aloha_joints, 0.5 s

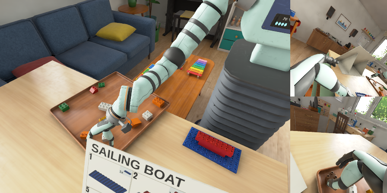R joints 32 23 2 68 16 -71 90, 616 -397 58, 33 19 -93, 51 -86 1, 42, tips 13 12 104, 17 66 105, 4 67 105. L joints 2 80 -45 106 24 39 96, 362 279 153, 10 -98 -16, -99 -11 5, 81, tips 13 10 103, 18 -89 104, 3 -89 105. Torso joints 287. Base. Camera 754 -138 549, -61 -38 -70, -53 85 0
[0.035, 1.388, -0.782, 1.859, 0.420, 0.685, 1.681, 1.00, 0.013, 0.010, 0.103, 0.018, -0.089, 0.104, 0.003, -0.089, 0.105, 0.560, 0.394, 0.039, 1.179, 0.286, -1.236, 1.578, 0.53, 0.013, 0.012, 0.104, 0.017, 0.066, 0.105, 0.004, 0.067, 0.105, 0.287, 0.000, 0.000, 0.000]

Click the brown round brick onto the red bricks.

[0.035, 1.388, -0.782, 1.859, 0.420, 0.685, 1.681, 1.00, 0.013, 0.010, 0.103, 0.018, -0.089, 0.104, 0.003, -0.089, 0.105, 0.562, 0.386, 0.022, 1.118, 0.253, -1.161, 1.581, 0.53, 0.013, 0.012, 0.104, 0.017, 0.067, 0.105, 0.004, 0.068, 0.105, 0.287, 0.000, 0.000, 0.000]
